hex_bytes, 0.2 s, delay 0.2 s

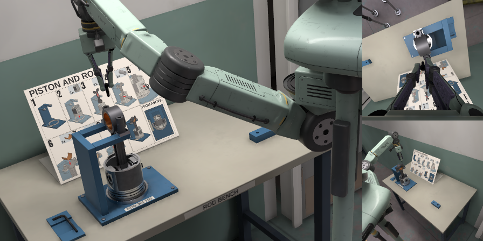R -268 609 1405, 1 100 0, -98 1 -22, 10. Base. Camera 1711, -5 47 88, 99 11 0

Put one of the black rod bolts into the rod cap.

8027FE81B800800800FF4800800800
